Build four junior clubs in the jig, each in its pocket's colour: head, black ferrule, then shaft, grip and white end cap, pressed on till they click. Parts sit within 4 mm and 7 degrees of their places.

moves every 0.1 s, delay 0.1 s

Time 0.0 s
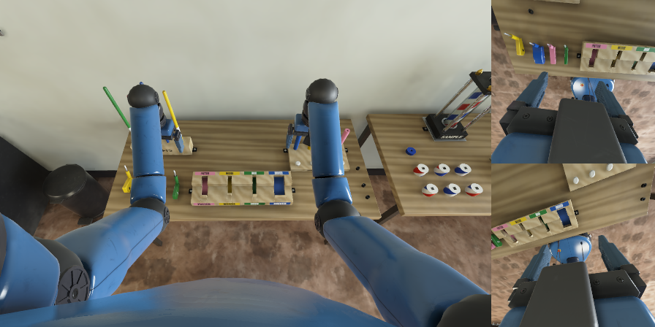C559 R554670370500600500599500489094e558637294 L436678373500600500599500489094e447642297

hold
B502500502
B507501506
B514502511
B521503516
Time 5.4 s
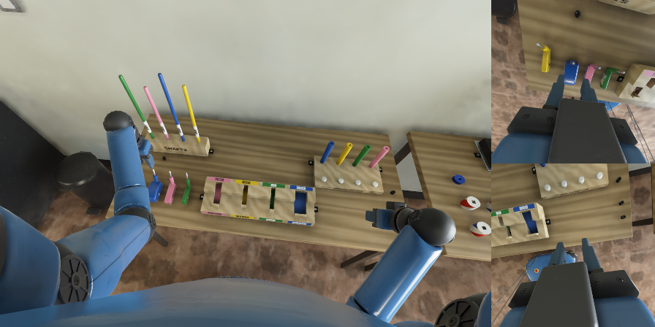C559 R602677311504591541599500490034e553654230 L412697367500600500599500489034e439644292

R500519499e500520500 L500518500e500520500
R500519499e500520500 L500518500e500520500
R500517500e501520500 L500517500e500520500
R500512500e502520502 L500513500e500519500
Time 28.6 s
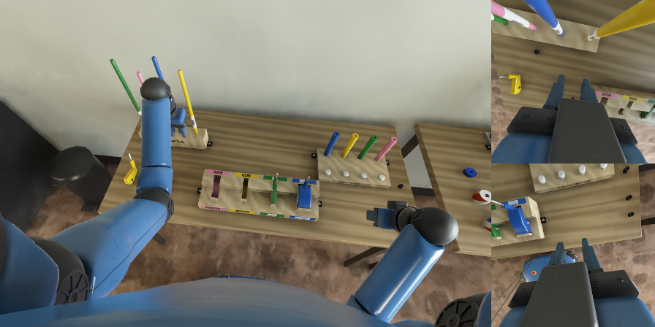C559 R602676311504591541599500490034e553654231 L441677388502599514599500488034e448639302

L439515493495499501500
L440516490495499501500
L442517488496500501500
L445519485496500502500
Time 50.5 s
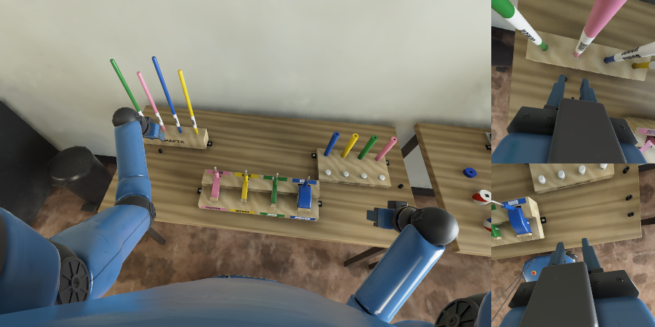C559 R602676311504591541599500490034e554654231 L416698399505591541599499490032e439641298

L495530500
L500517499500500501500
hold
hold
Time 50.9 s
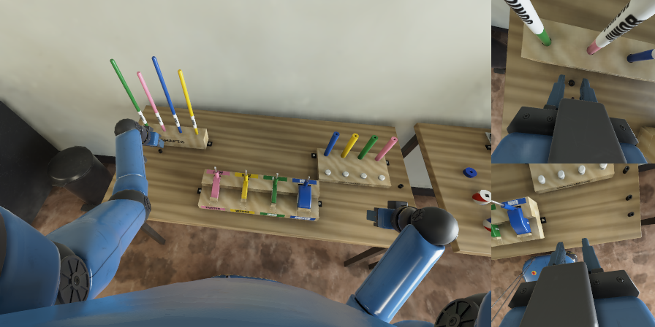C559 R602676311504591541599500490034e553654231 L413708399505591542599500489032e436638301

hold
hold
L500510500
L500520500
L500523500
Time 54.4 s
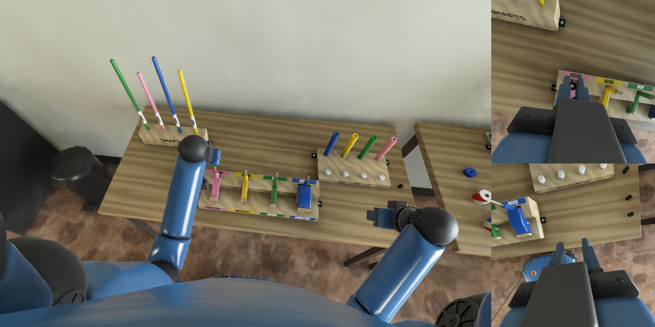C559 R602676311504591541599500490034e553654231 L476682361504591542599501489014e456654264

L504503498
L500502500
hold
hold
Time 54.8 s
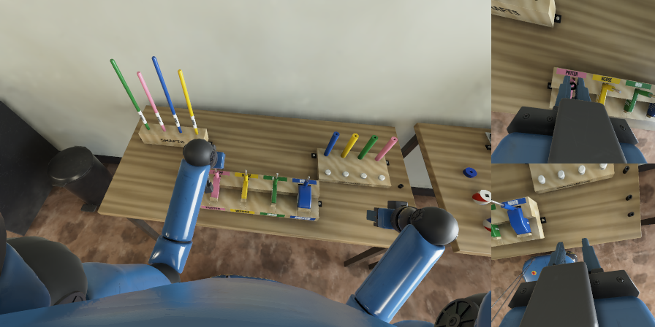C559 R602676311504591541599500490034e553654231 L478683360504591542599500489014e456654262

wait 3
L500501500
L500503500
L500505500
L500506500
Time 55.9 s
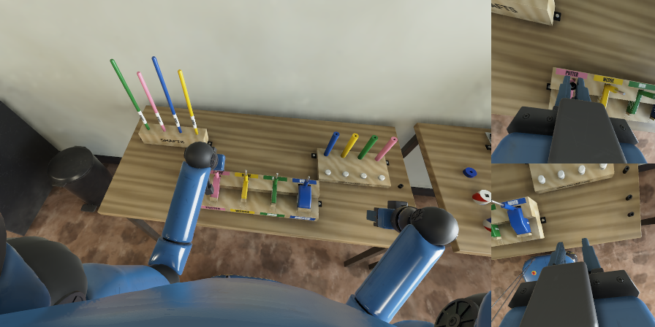C559 R602676311504591541599500490034e553654231 L478687360504591542599500489014e456654261

L500505499
L500505500
L500506500
L500506500
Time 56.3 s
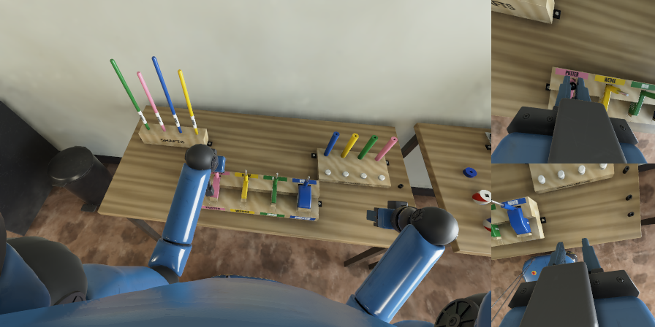C559 R602676311504591541599500490034e553654231 L478689360504591542599500489014e456654260

L500505500
L500505500
L500506500
L500504500
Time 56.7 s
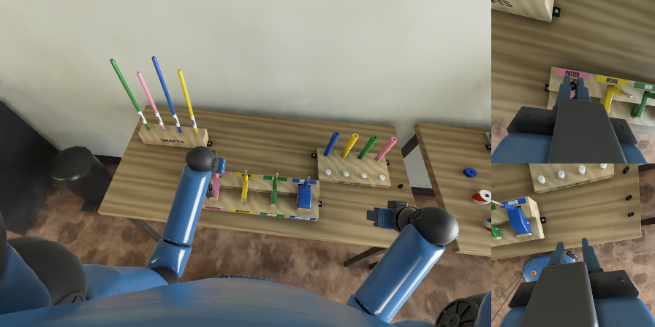C559 R602676311504591541599500490034e553654231 L478692360504591542599500489014e456654260

hold
hold
R500500500500501500497 L500500499500500500526
hold
hold
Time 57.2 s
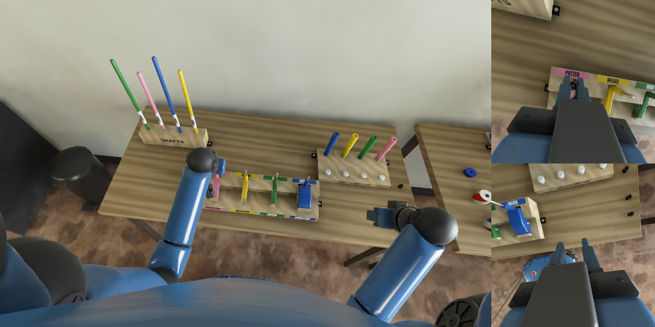C559 R602676311504591540599500489034e553654231 L478693360504591542599500489016e456655260

hold
hold
hold
R505502505 L500492500
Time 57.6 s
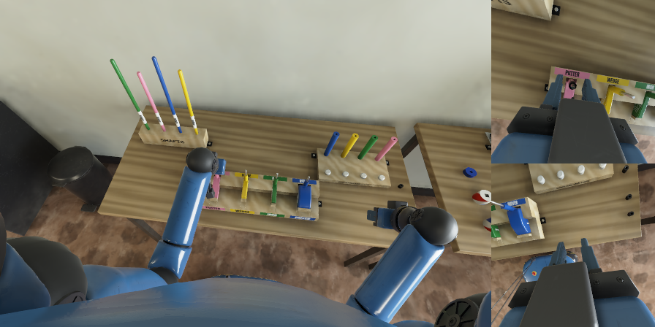C559 R602676311504591540599500489031e553654231 L478693360504591542599500489040e456655260

R516507515501500499500 L499478500
R528513526502500499500 L495466498
R538518534503500500500 L488461494
R544521538504500500500 L480464490
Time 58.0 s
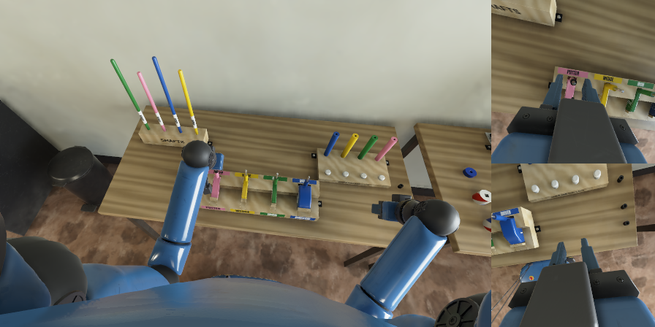C559 R611680319505590542599500489031e558655236 L477682359505591542599500489040e456654261

R546521539504500499500 L472471486
R546521538505500499500 L462481480
R546522537505500499500 L453490475499500500500
R547523536505501499500 L448498472
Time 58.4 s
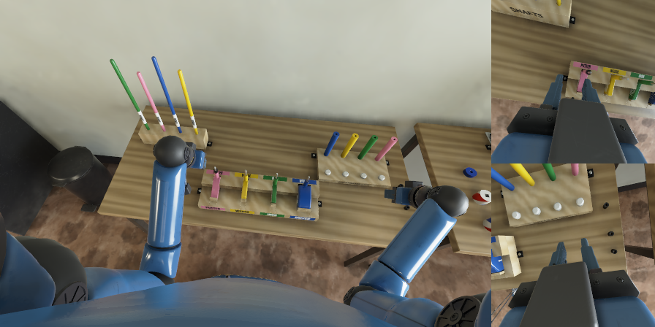C559 R631690336505588548599501489031e571654250 L462671352505591542599500489040e454655258

R547524536506501499500 L447504470
R545525533505500498500 L449508469
R542525531505500498500 L452510469499499501500
R534523525504501499500 L458510472
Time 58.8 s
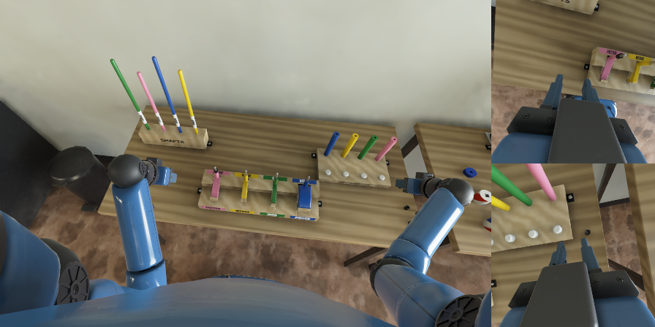C559 R650701352506584554599500489031e587648264 L440673339505591541599499489040e454655246

R522518516 L468508477
R511511508501500499500 L480506484
R504505503 L491503492
hold
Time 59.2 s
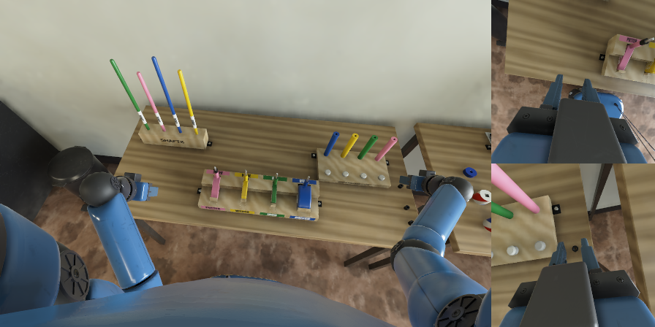C559 R659708358507582557599500489031e597641272 L428676330505591541599500489040e458654241

hold
hold
hold
R500510501
R500520502500500501500
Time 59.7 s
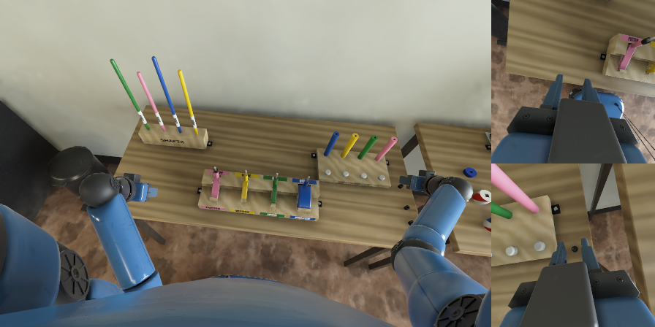C559 R659708358507582557599499489031e597640273 L428676330504591541599500489040e459654240

R499523502
R500520501
R500512500
hold
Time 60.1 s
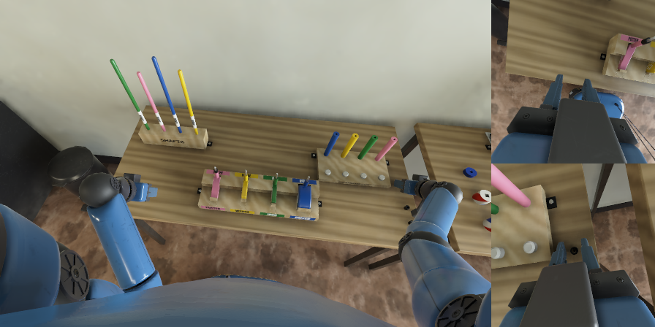C559 R659718359506582557599500489031e601637276 L428676330504591541599500489040e458654240

hold
hold
hold
R500500501
R501500502
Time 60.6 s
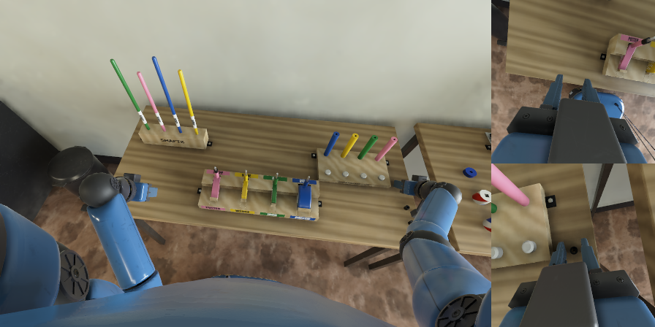C559 R659718359506582557599500489031e601636276 L428676330504591541599500489040e459654241

R501500502
hold
hold
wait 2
R499500499
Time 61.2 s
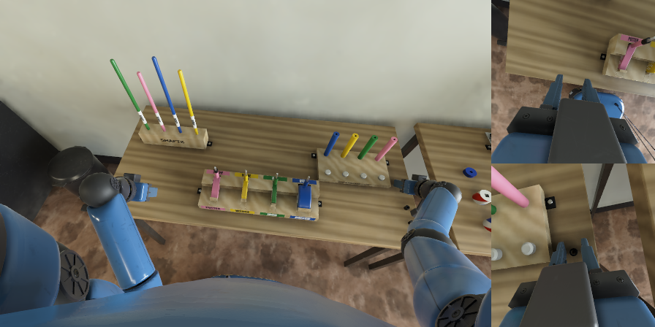C559 R659718359506582557599500489031e602636277 L428676330504591541599500489040e459654241

R499500498
hold
hold
R500499500
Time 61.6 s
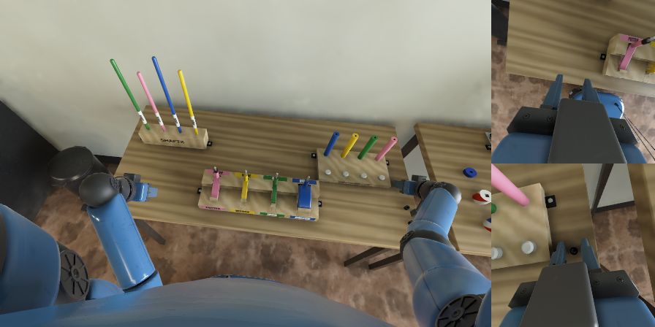C559 R659718359506582557599500489031e602636277 L428676330504591541599500489040e459654241

hold
hold
R500500500500500500469
hold
R500499500
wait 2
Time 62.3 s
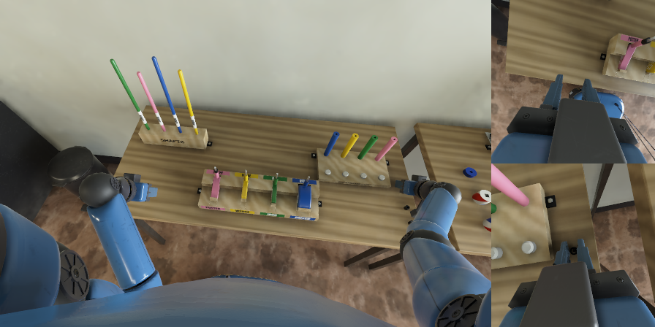C559 R659718359506582557599500489015e601636277 L428676330504591541599500489040e459654241

hold
R499498500
R497490500
R492480501
R478472501
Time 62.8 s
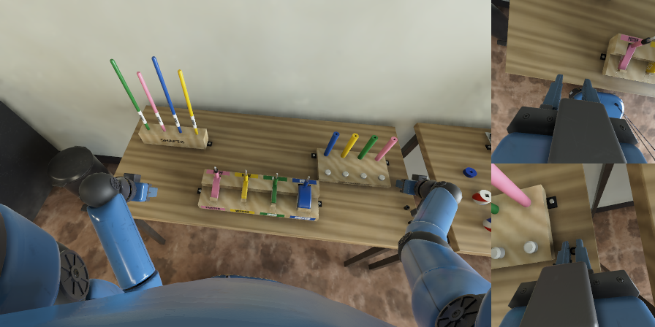C559 R658716359506582557599500489014e600638275 L428676330504591541599500489040e458654240

R463467501
R452467502
R445469503
R441472503
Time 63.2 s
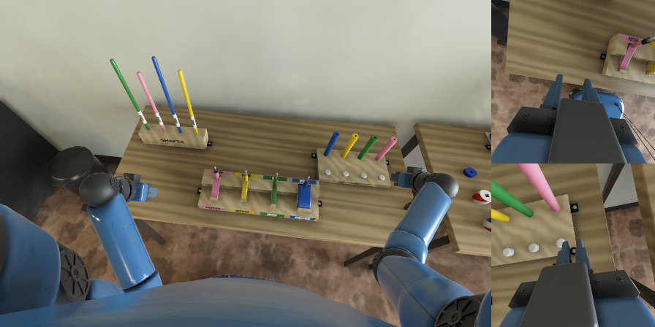C559 R644703359507582557599500489014e586647268 L428676330504591541599500489040e459654241

R440475503 L500500500
R440478502
R438479502
R437481501
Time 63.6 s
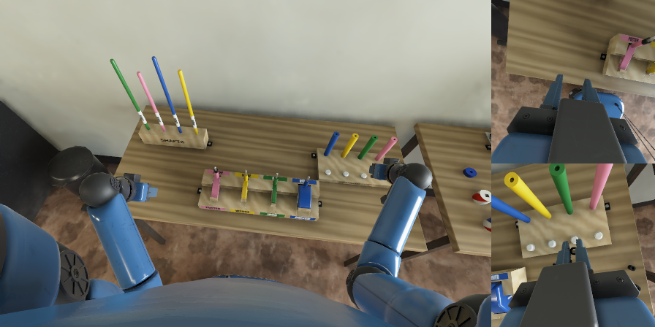C559 R618691360507582557599500488014e573652259 L428676330504591541599500489040e459654241

R437483501
R437486501
R436488501
R436490500
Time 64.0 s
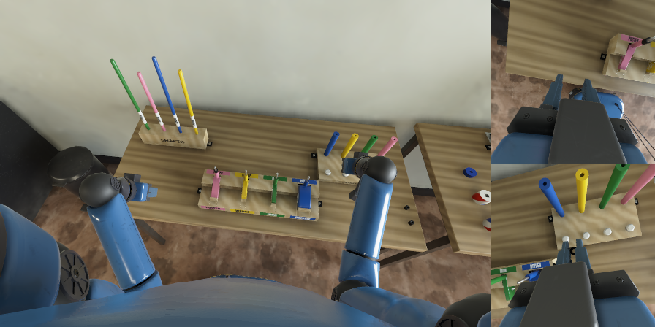C559 R591684361507582557599500488014e565654253 L428676330504591541599500489040e459654241

R436491499
R435494498
R435496498
R436498498
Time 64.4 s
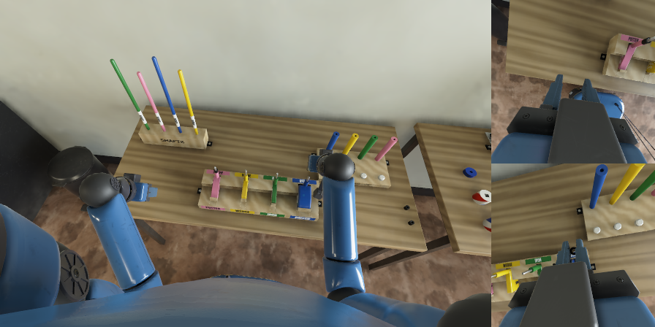C559 R563680360507582557599500488014e560654250 L428676330504591541599500489040e459654241

R436499498
R435500498
R436502497
R437504498
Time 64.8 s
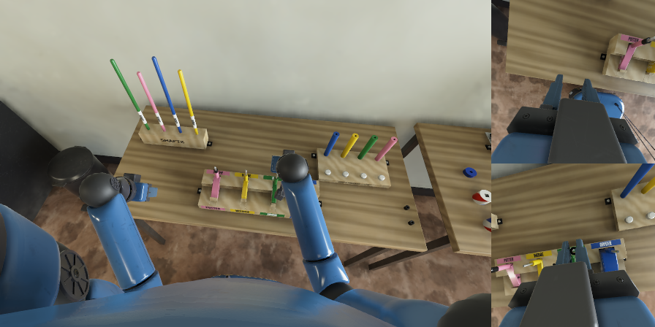C559 R534680359507582557599500488014e556654253 L428676330504591541599500489040e459654241

R440505498
R452505497
R468506498
R485505499
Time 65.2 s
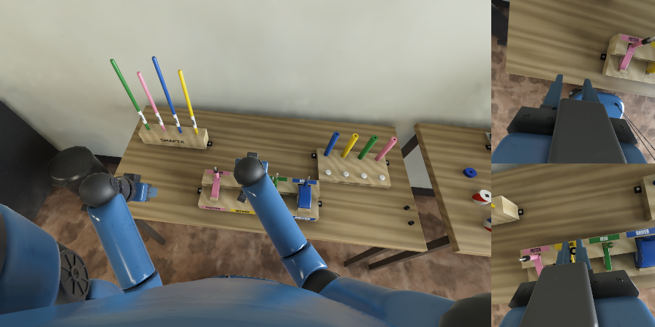C559 R509682357507582557599500488014e548652259 L428676330504591541599500489040e459654240

R496503500
hold
hold
hold
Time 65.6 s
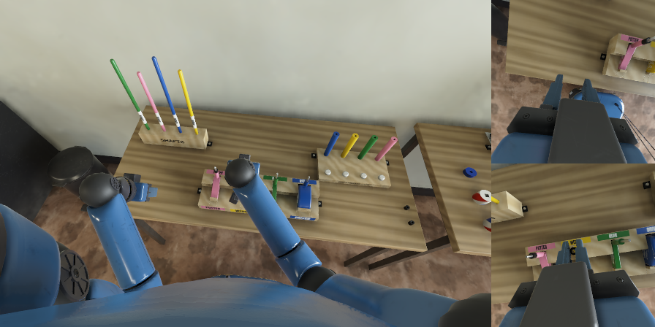C559 R505683357506582557599500489014e546651260 L428676330504591541599500489040e459654241

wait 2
R500500500
R500501500
R500503500
R500504499
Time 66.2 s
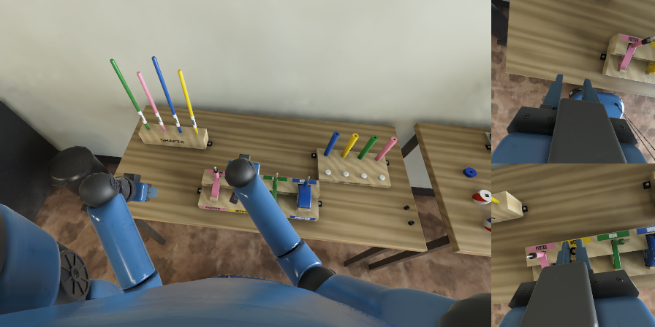C559 R505683357506582557599500489014e546651260 L428676330504591541599500489040e459654241

R500505499
R500505500
R500507500
R500500500500500500500
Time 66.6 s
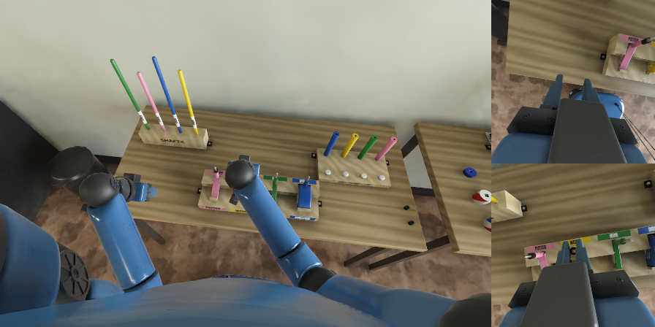C559 R505685358506582557599500489014e547652260 L428676330504591541599500489040e459654241

hold
hold
hold
hold
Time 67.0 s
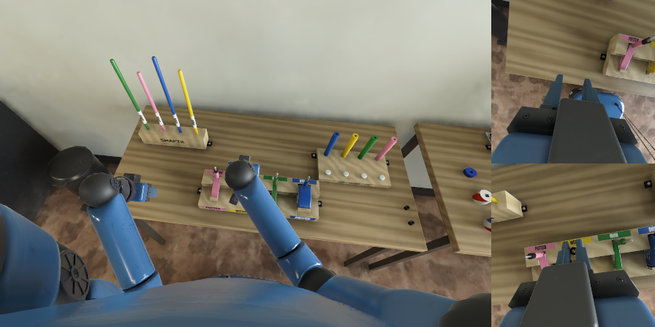C559 R505685357506582557599500489014e547652259 L428676330504591541599500489040e459654240

hold
R501497500499500499500
R501494500
R500495501
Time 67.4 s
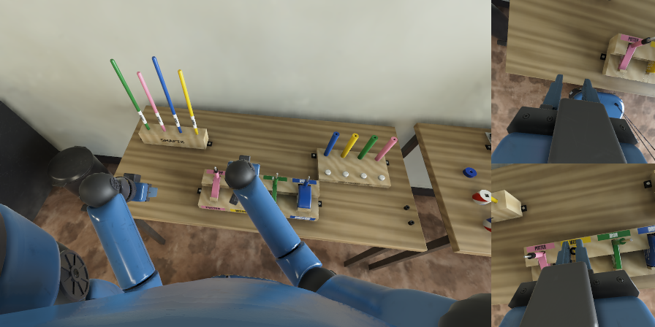C559 R505684357507582557599500489014e546652260 L428676330504591541599500489040e459654241

R500498500500499500500
hold
R500500500500500500500
hold
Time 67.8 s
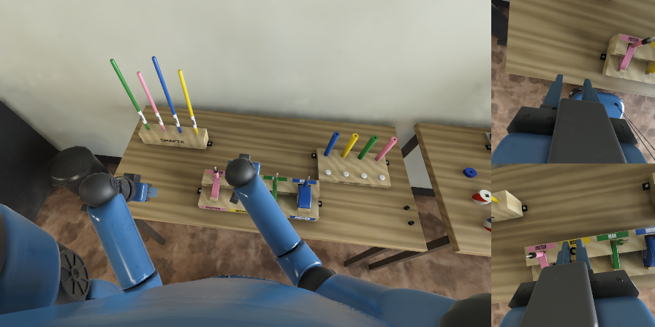C559 R505683357506582557599499490014e546651260 L428676330504591541599500489040e459654241

hold
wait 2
R500501501
R500503501
R500505500
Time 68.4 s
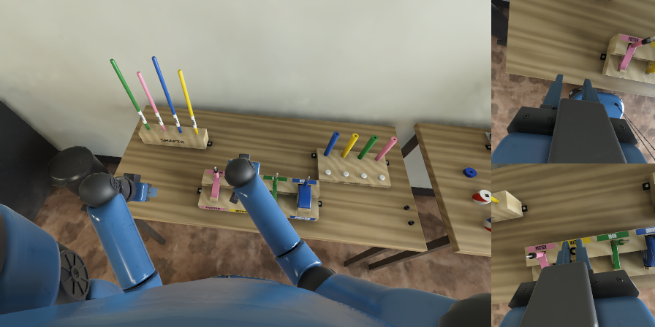C559 R505683358507582557599499489014e546651260 L428676330504591541599500489040e459654241

R500505500
R500505500
R500506500
R500507499
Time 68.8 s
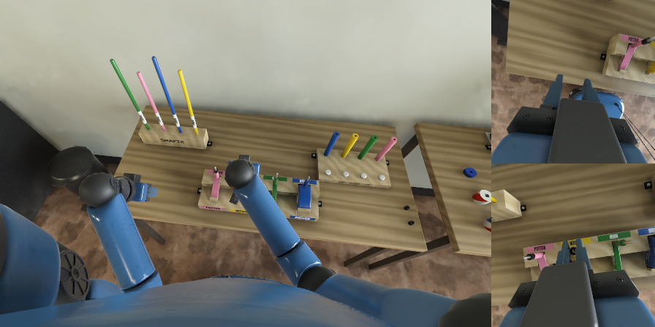C559 R505685358507582557599499489014e546651260 L428676330504591541599500489040e459654241

R500505499
R500505500
R500505500
R500505500
